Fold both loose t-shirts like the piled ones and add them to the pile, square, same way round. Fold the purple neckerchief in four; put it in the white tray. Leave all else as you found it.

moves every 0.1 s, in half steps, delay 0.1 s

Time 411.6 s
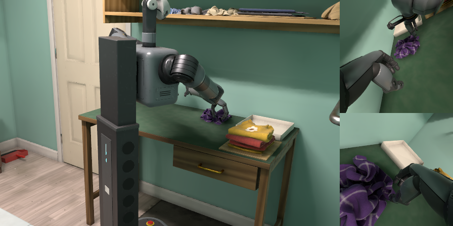C517 R578648730500600500595500469034t517521624i526572625m506572624r485572621e554591647 L524625777500600500400500509034t517479623i526428624m506428625r485427621e426537753

R504520497e504498499
R502512498
hold
hold
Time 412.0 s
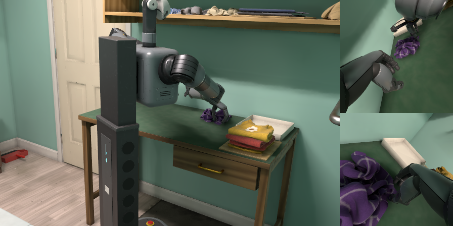C517 R579652729500600500595500469034t517521624i526572625m506572624r485572621e554591647 L524625777500600500400500509034t517479623i526428624m506428625r485427621e426537753

hold
R500506500
R500512500
R500514500
R500512500e501496504
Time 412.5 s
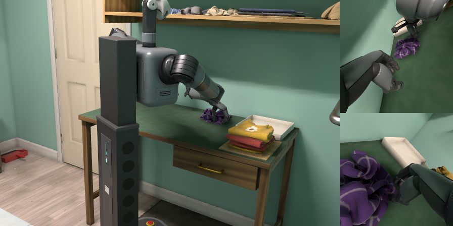C517 R579653729500600500595500469034t517521624i526572625m506572624r485572621e554591647 L524625777500600500400500509034t517479623i526428624m506428625r485427621e426537753

Re503494504
hold
R500504500
hold
Rt500500499
R500506500
R500508500e502494502
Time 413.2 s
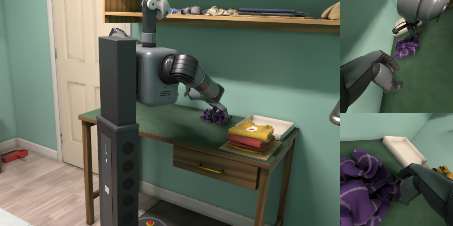C517 R579654729500600500595500469034t517521624i526572625m506572624r485572621e554591647 L524625777500600500400500509034t517479623i526428624m506428625r485427621e426537753

hold
hold
Rt501501501
hold
Ri500498500m500498500r500499500
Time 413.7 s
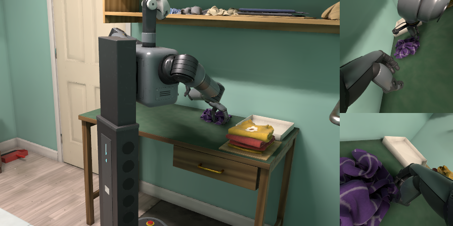C517 R579654729500600500595500469034t517522623i526572625m506572624r485572621e555590647 L524625777500600500400500509034t517479623i526428624m506428625r485427621e426537753

Rt501504500i500496500r501494500
Rt501512497i499492498m500496499
Rt502518496i499490498m500495499r500494500
Rt502515497
Rm500497499r500497500
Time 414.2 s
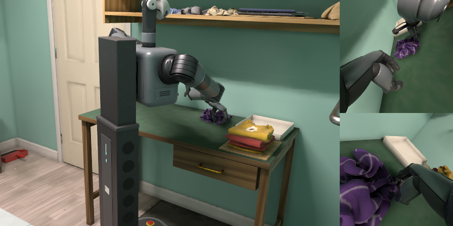C517 R578655730500600500595501469019t517530622i525564623m506568624r486566621e555590647 L524625777500600500400500509034t517479623i526428624m506428625r485427621e426537753

Rt500501500m500498500r500497500
Rt499498501r500497500
Rt499497501i500500501m500499501
Rt500501500i500498500m500498500r500498500
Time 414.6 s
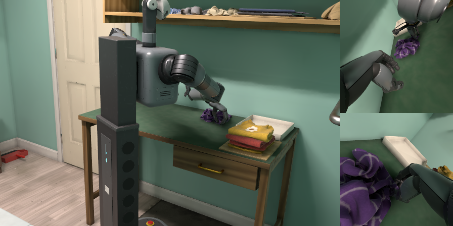C517 R579655729500600500595500469010t518536621i525562623m506565623r486562621e555590647 L524625777500600500400500509034t517479623i526428624m506428625r485427621e426537753

Rt500501500m500498500r500498500
Rt500506499i500495499m500497500r500498500
Rt501507498m500497500
Rt501514495i499491497m500495499r500498500
Ri499491498m500495499r500498500
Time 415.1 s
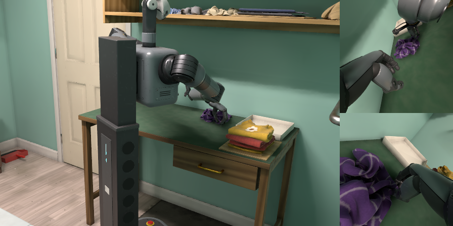C517 R579655729500600500595500469004t518539621i525559623m506562623r486559621e555590647 L524625777500600500400500509034t517479623i526428624m506428625r485427621e426537753

Rt501514494i499490497m500494498
Rt502513495r500498500
Rt502517493i499488495m500494498r500498500
Rt502516493r500498500
Rt502517492i499486495m500493498r500498500
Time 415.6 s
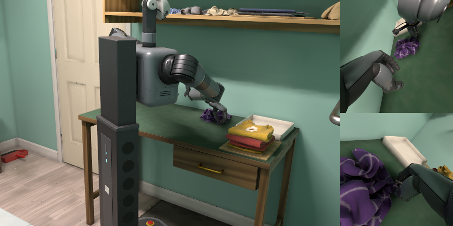C517 R579655729500600500595500469000t518544620i524557623m506559623r487557621e555590647 L524625777500600500400500509034t517479623i526428624m506428625r485427621e426537753

Rt503518492
Ri499485494m500492497
Rt503519491i499485494r500498500
Ri499484494
hold
Rm500492497
Rt503520491m500491497
hold
Ri499484493m500491496r500499500
Rt503521490i499483493
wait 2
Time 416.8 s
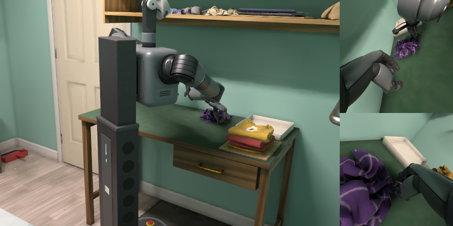C517 R579654729500600500595500469000t517544620i524557624m506558624r487552621e555590647 L524625777500600500400500509034t517479623i526428624m506428625r485427621e426537753

R499498494
R496490489
R496484489m500490496
R494482489r500499500
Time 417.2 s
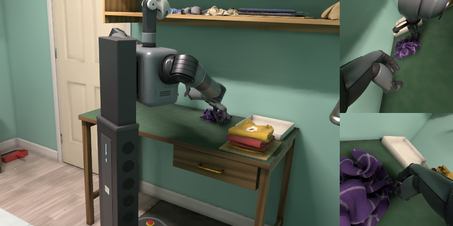C517 R578653728500600500595500469000t517544621i524557624m506558624r487552621e556590646 L524626778500600500400500509034t517479623i526428624m506428625r485427621e426537753

R493482485i499482493
R490484482t503521490
R489488474500496500500
R485492466500492500500t503522489
